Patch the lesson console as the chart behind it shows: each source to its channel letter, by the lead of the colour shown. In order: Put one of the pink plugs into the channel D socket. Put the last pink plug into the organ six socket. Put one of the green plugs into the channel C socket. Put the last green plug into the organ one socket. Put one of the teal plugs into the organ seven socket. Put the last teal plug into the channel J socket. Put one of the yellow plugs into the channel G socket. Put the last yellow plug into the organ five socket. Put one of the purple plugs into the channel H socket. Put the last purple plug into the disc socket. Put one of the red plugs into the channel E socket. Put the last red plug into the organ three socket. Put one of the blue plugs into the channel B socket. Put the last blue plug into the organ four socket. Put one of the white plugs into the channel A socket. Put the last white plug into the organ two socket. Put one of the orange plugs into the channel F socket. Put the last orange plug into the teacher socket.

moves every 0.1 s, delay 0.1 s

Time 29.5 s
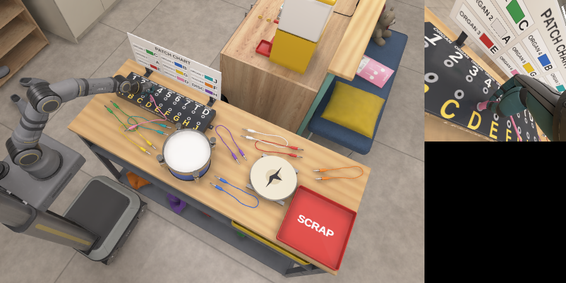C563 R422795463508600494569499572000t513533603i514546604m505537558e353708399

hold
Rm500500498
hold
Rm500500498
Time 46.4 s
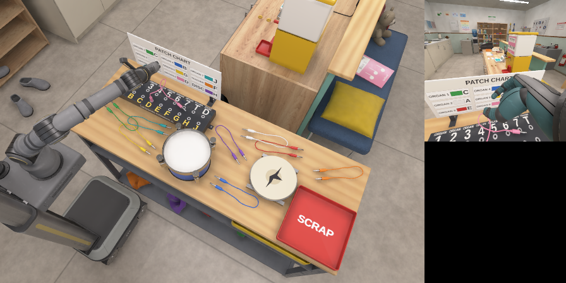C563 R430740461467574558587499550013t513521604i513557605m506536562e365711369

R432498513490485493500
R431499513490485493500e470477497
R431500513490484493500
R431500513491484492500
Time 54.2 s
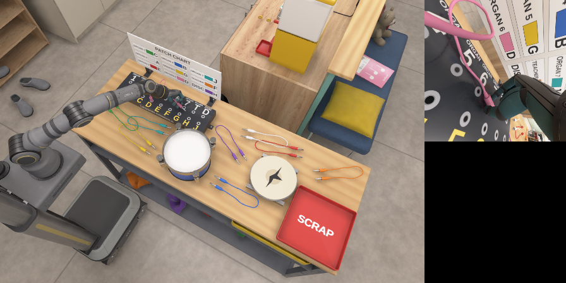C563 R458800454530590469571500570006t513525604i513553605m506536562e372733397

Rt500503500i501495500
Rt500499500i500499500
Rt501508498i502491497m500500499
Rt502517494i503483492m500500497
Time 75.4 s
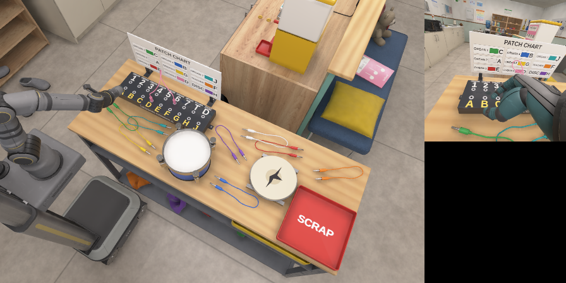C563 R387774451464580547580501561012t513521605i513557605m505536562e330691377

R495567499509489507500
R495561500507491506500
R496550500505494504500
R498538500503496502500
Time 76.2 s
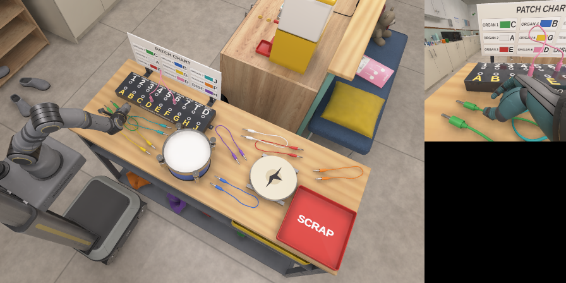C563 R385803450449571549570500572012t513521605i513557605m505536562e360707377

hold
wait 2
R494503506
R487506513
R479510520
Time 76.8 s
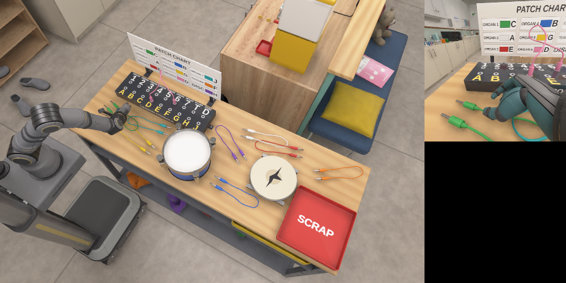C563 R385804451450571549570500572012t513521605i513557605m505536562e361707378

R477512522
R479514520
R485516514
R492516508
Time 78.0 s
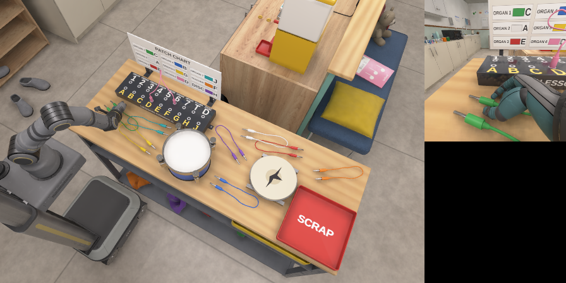C563 R376813459449571549570500572010t514523605i513555606m505536562e365713383

Rt499505500i500495500
Rt499505500i500495500
Rt499505500i500494500
Rt500506498i501493498
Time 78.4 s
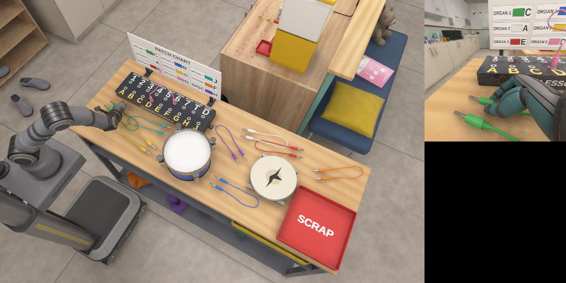C563 R376813459449571549570500572004t514527605i513551606m505536562e365713383

Rt501515494i503484493m500500498
Rt502524489i505476487m500500497
Rt502527488i505475487
Rt501520492i503483492m500500497
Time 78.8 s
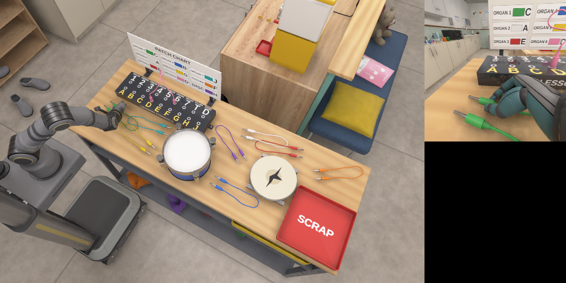C563 R376813459449571549570500572002t514528604i514548605m505537560e365713383

Rt500516494i502486494
Rt500512496i502490496m500500497
Rt500515495i502487495
Rt501517493i503484493m500500497
Rt500515495i502486495
R501499500t500512496i502489496m500500498
R501493500m500500498
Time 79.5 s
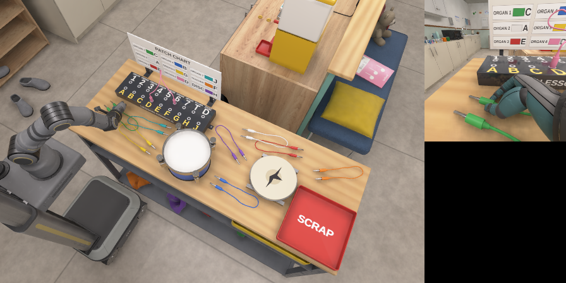C563 R376813459449571549570500572002t514528604i513549605m505537555e365713383

R501486500m500501498
R501476499
R502469497501499501500
R505460495502499502500
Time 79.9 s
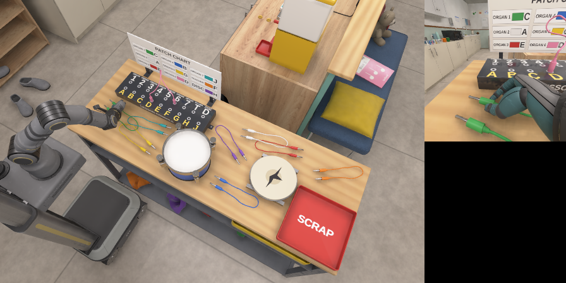C563 R376808459449571549570500572003t513528604i513550605m505538553e363710382

R507453492502498503500
R509446489503498503500
R510442487503497504500
R511440485503497504500t501514495i502486494
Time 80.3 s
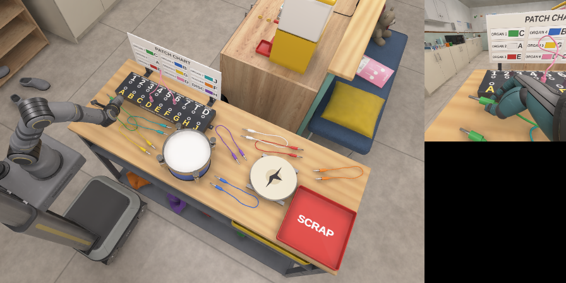C563 R378793456447568550568500573003t513528604i513550605m505538553e354702379

R512439484503496504500t502517494i503483493
R512438483504496505500t502519493i504481492
R513438483504496505500t502522491i504479490
R513438483504496505500t503524489i505477488
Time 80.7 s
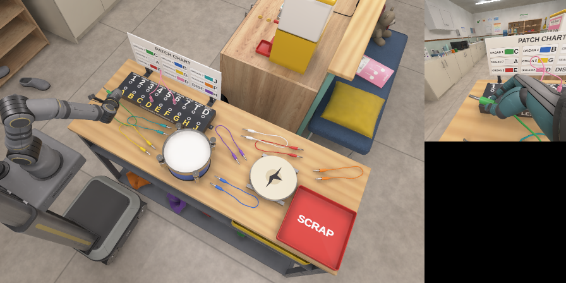C563 R382773451442564551566500576002t514529604i513549605m505538553e343695376

R512437483503495504500t503525489i505476488
R512437483503495504500
R511437483503495504500
R510438485503494504500
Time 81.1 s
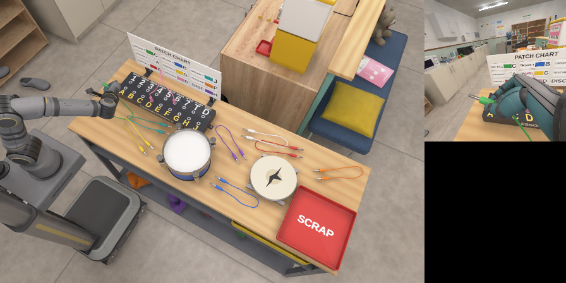C563 R385752446437559550562500579002t514529604i513549605m505538553e336692374

R508439487503494504500
R506439490502494503500
R503439492502494503500
R499442495502493503500
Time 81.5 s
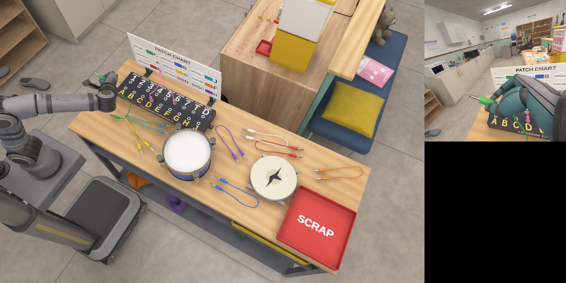C563 R388732441431555547557500582002t514529604i513549605m505538553e334692374

R494445497502492503500
R487453498502491503500
R479460499501490502500
R473470500501490502500
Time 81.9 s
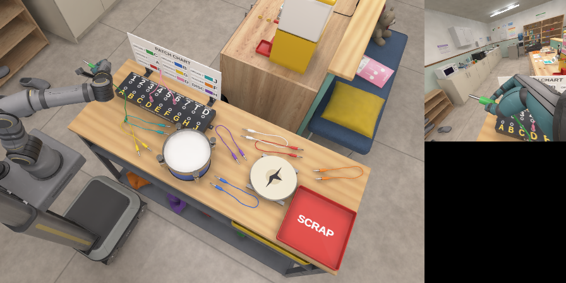C563 R385715440426553542549500587002t514529604i513549605m505538553e334692374

R470478501501490502500
R468487501501490501500
R469493501500491501500
R478497500500493500500
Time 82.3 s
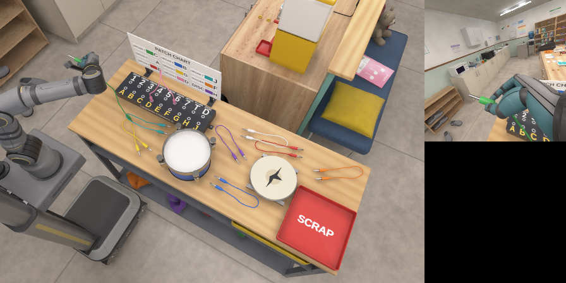C563 R375708439421551534539500592002t514529604i513549605m505538553e330691374

R488499500t502519493i503482493
Rt501511496i502489496
hold
hold
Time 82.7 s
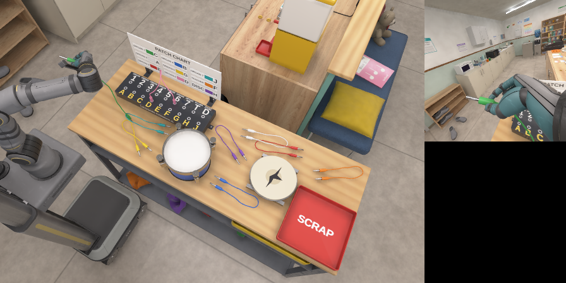C563 R371707439420551530535500594002t513529604i516550606m505538553e327690374

hold
hold
R501500501
hold
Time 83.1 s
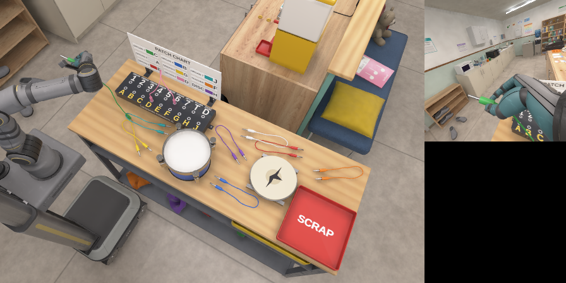C563 R371707439420551530535500594003t513528604i514550605m505538553e327690374

R501500501
R501500501
hold
hold
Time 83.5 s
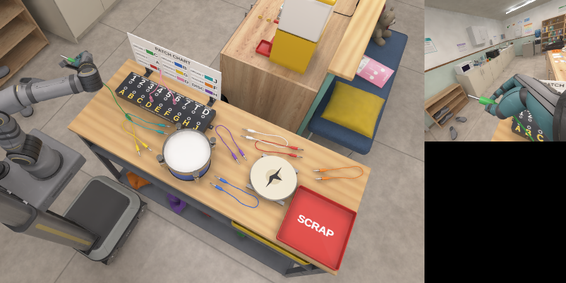C563 R371707439420551530535500594003t513528604i514550605m505538553e327690374

hold
hold
hold
Rt503511497
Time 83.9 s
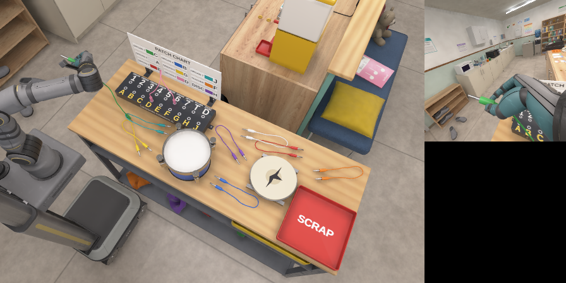C563 R371707439420551530535500594003t513528604i514550605m505538553e327690374

hold
R495500500500498500500
R485500500499494499500
R476502500499491497500
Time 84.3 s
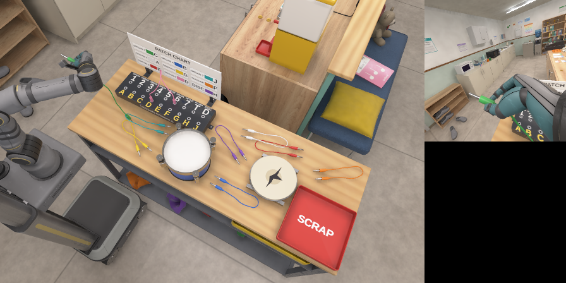C563 R370708439419551529534500594003t515528604i514549605m505538553e327690374

R471505501498489494500
R472511501498490491500
R476516502497491488500
R486522504496494485500t500512496
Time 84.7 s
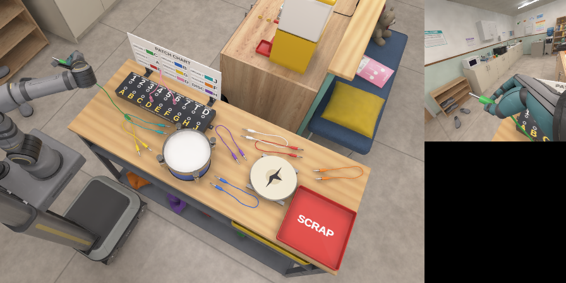C563 R361710439420557519523500597003t515528604i514549605m505538553e323690375

R499525507495498482500
R514527510495502480500
R526527513495506478500t501513495i502488495
R534525516494509478500t501516494i502485494
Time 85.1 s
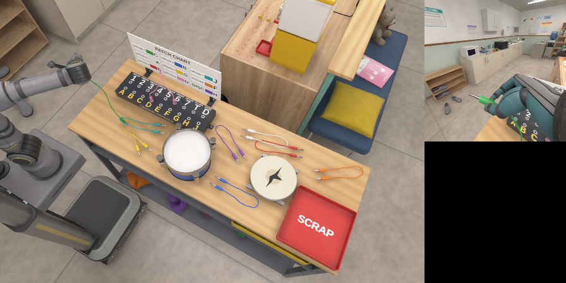C563 R361718441433573514521500598003t515528604i514549605m505538553e319689375

R541522518494511478500t501518493i503482493
R545519520493512478500t502520492i504480492
R547518521493513478500t502523490i504478489
R546518522492513478500t502525489i505476488
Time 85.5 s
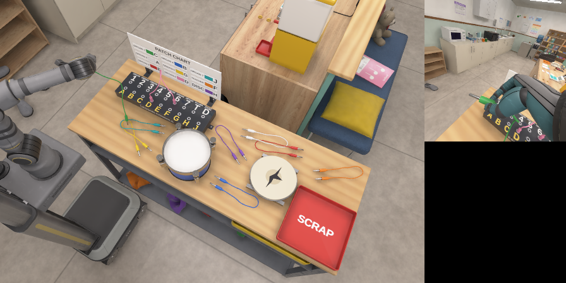C563 R375726447454587515533501595002t515529604i513549605m505538553e322690375

R544520522492513479500
R541522522491513479500
R537525521490513480500
R533528521489513480500
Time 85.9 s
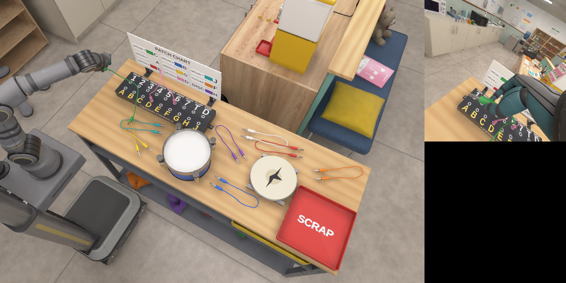C563 R389733454477597511546501589002t515529604i513549605m505538553e327691377

R529532520488513480500e514504508
R525535520488513480500
R522536519488512480500
R519537519487512481500
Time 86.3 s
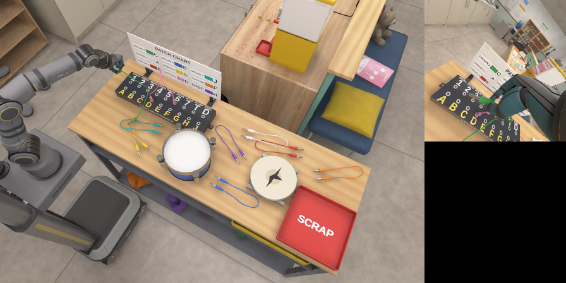C563 R399744459499600499558501581002t515529604i513549605m505538553e332692380

R518538519486512482500
R517538518485512482500
R515536517485512483500
R513534515484513483500
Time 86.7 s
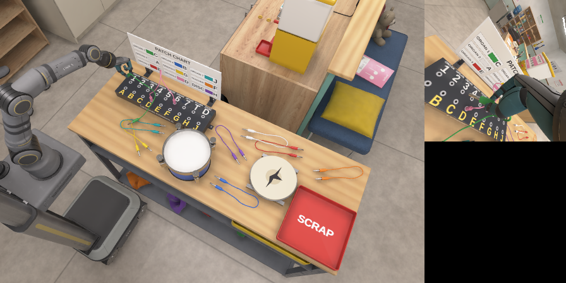C563 R406756465517597482568501573002t515529604i513549605m505538553e337695387

R510532512484513483500
R507530510483513483500
R504528508483512484500
R502527507482512485500t501522490i504479490
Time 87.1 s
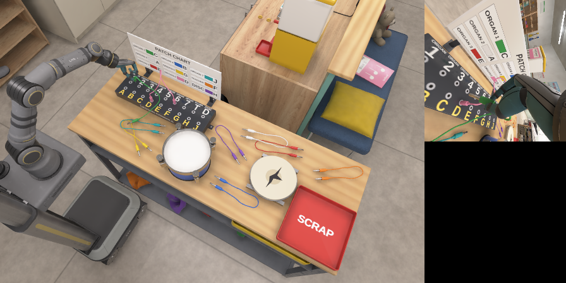C563 R409766468530587462578501563002t515529604i513549605m505538553e340701400

R502527506482512487500t501520492i504481492
R501527505482512488500t500512496i502489496
R501529504483511489500t499511496
R501529503486509491500
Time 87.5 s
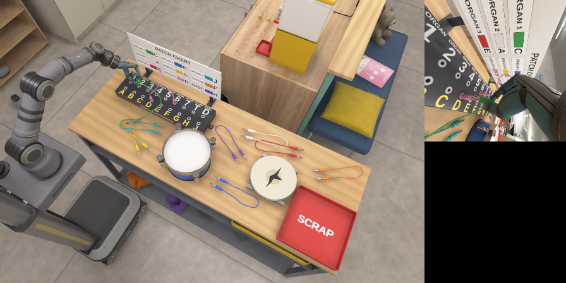C563 R410775469535573441586500552002t515529604i513549605m505538553e341711412

R501528502488507493500
R501526501491505495500
R500524501
R501518500
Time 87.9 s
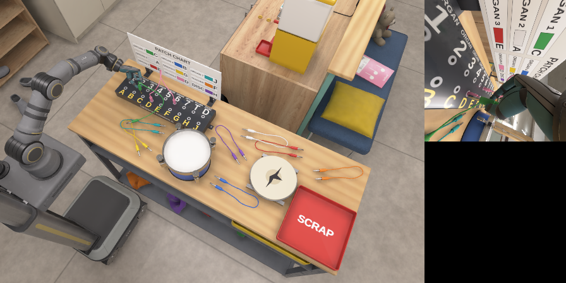C563 R410783470535562430590500544002t513529604i513550605m505538553e342722422

R501511500
hold
R500501500500500500500
hold
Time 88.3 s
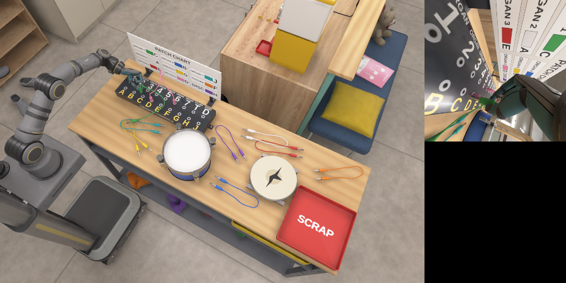C563 R410787470535561429590500544002t513529604i513550605m505538553e342726424

hold
Rt502511497
hold
hold
R500500499
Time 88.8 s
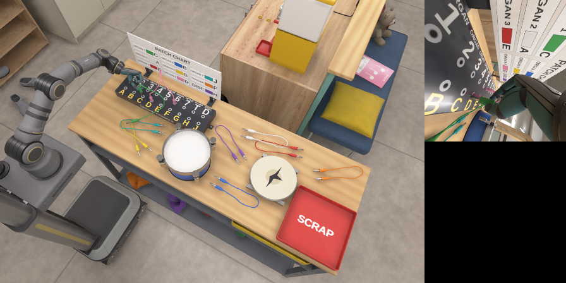C563 R410787470535561429590500544003t514528604i513549605m505538553e342726424

hold
hold
hold
R500503501
R500508502
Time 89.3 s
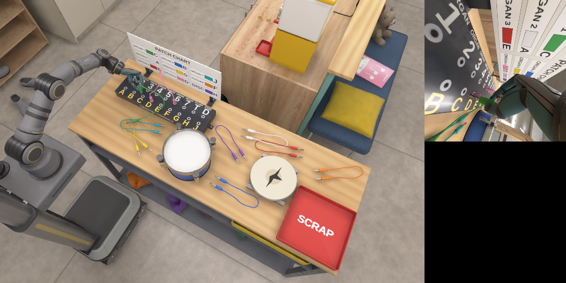C563 R410787470535561429590500544003t514528604i513549605m505538553e342725424

R500511502
R500511501
hold
R500503500
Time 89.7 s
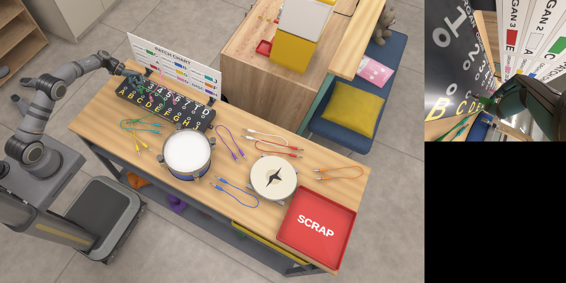C563 R410791470535561429590500544003t514528604i513549605m505538553e342727425

hold
hold
hold
R501502498502500501500e505498497
R501504497503500502500
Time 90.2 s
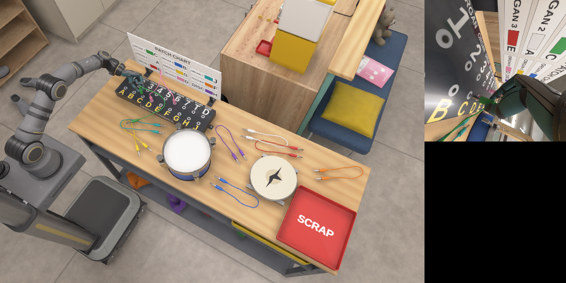C563 R410791470535561429590500544003t514528604i513549605m505538553e342728425

R501507497
R501509498502500501500
R501508499
R500507499
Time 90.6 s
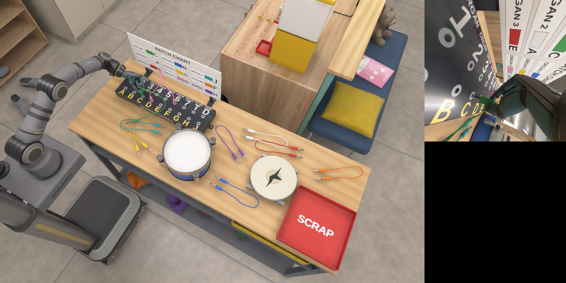C563 R410793470534563430590500544003t514528604i513549605m505538553e344727424

R500505499t501514495i502486494
R500504500t501512496i502488496
Rt501504499i501496499
Rt500499500i500501500
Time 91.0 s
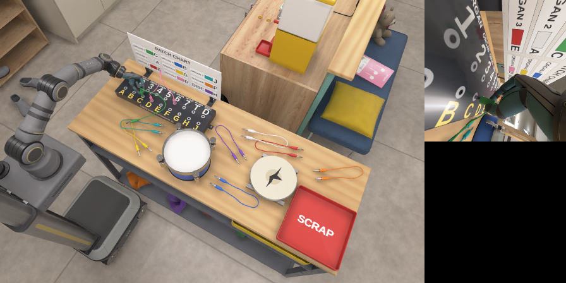C563 R410795470534563431590500544003t513528604i513549605m505538553e344728424

Rt500498500i500501500
Rt501498500i500502500
Rt501498500i500502500
Rt501497500i500503500
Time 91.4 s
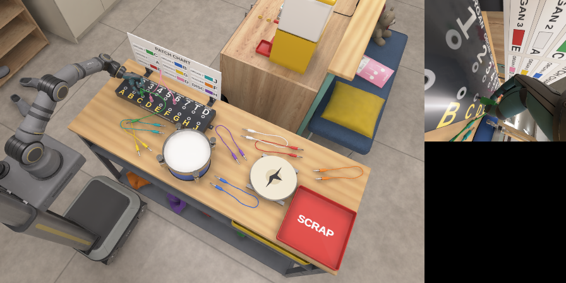C563 R410795470534563431590500544006t513526604i513552606m505538553e344728424

Rt500498500m500500502
Rt499499500m500499504
Rm500500505
R501499499501500501500m500499506
R501494498508500504500
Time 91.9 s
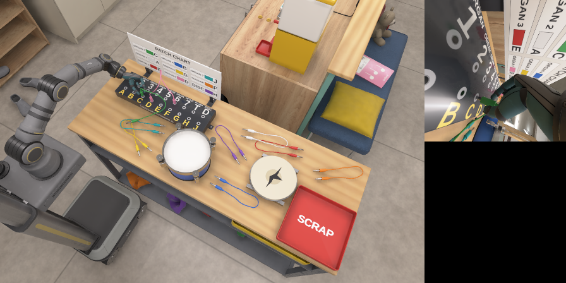C563 R410795470534563431590500544009t513524604i513555606m506537556e344728424

R501489497515500507500m500500504
R501485497520501509500
R502484496522501511500
R501488497522500511500m500500501
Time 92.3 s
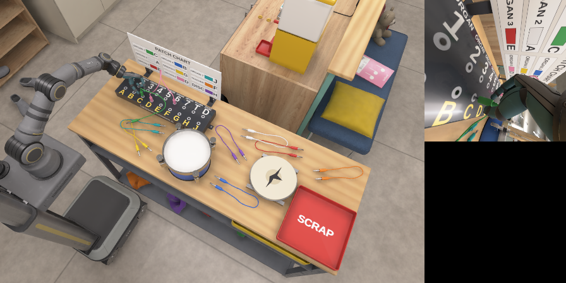C563 R410793469530573439590500544009t513524604i513555606m506537561e345722420

R502492497521500510500
R501496497520500510500
R502498497520500510500
R502498496520500510500
